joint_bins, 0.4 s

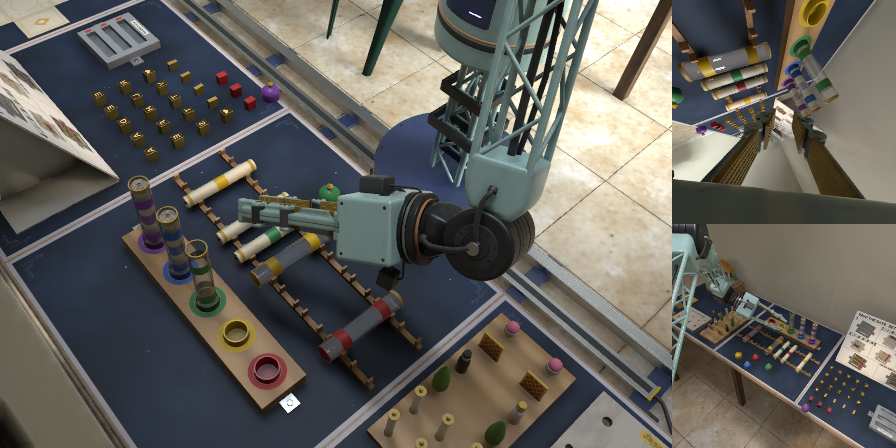R joints -35 65 84 -66 76 6, 869 229 164, 34 -85 -40, 84 7 54, 35. Torso joints 224. Base. Camera 1202 711 896, -43 -43 -79, -75 66 5

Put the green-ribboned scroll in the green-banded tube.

144 110 132 193 95 160 50 128 128 128 128
